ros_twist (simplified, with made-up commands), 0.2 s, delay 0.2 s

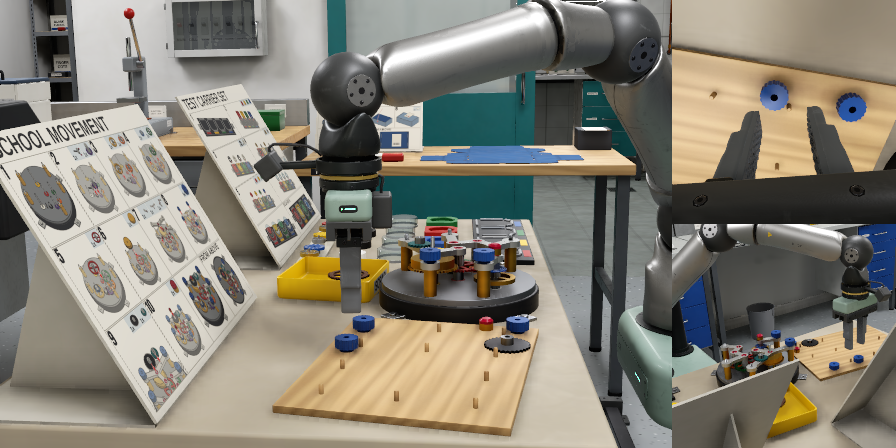R 512 417 67, 0 0 -100, 8 -100 0, 34. Base. Camera 411 1383 337, 12 -97 -19, -99 -12 -2

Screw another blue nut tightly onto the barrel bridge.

twist: {linear: {x: 0.003, y: 0.006, z: -0.022}, angular: {x: 0.00, y: 0.01, z: 0.41}}
gripper: {position: 0.034}
cmd_vel: {linear: {x: 0.000, y: 0.000}, angular: {z: 0.00}}
